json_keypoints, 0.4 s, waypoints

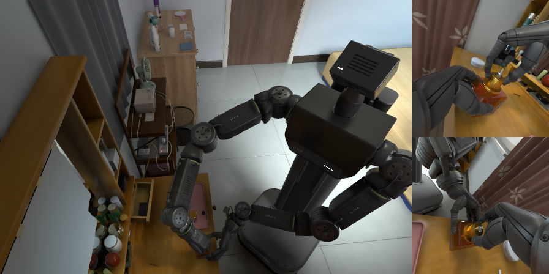R 564 -136 841, 0 -2 -100, -26 96 -1, 12, tips 11 22 104, 16 56 106, 5 36 59, -8 34 53, -17 33 48. L 549 -131 795, 72 -57 -41, -62 -78 -1, 52, tips 13 -10 105, 18 -75 107, 4 -74 106, -10 -75 103, -23 -72 92. Base. Camera 771 92 1805, -47 -46 -75, -70 72 0
{"right": {"points": [564.6, -134.3, 960.9, 568.3, -151.5, 841.1, 559.9, -121.0, 840.7], "thumb": [11.2, 21.9, 104.1], "index": [16.4, 56.0, 105.6], "middle": [5.2, 36.3, 59.1], "ring": [-8.4, 34.1, 52.9], "little": [-17.5, 32.9, 47.9]}, "left": {"points": [462.9, -63.3, 844.1, 526.6, -159.4, 795.1, 571.4, -103.0, 795.7], "thumb": [13.2, -10.0, 104.8], "index": [17.7, -75.0, 106.8], "middle": [3.7, -74.2, 105.6], "ring": [-10.3, -74.9, 102.9], "little": [-22.5, -72.3, 92.5]}, "base": [0.0, 0.0, 0.000]}

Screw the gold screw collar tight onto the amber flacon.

{"right": {"points": [565.5, -136.2, 960.9, 559.9, -147.3, 841.1, 570.3, -130.2, 840.7], "thumb": [15.3, 47.7, 94.3], "index": [17.2, 29.2, 93.6], "middle": [5.2, 36.3, 55.1], "ring": [-8.4, 34.1, 50.9], "little": [-17.3, 33.2, 45.3]}, "left": {"points": [463.0, -63.4, 842.8, 531.5, -153.6, 793.8, 566.9, -108.8, 794.2], "thumb": [13.1, -51.9, 90.8], "index": [17.2, -62.9, 107.6], "middle": [3.8, -53.1, 100.9], "ring": [-10.0, -69.7, 102.9], "little": [-23.6, -73.3, 92.2]}}
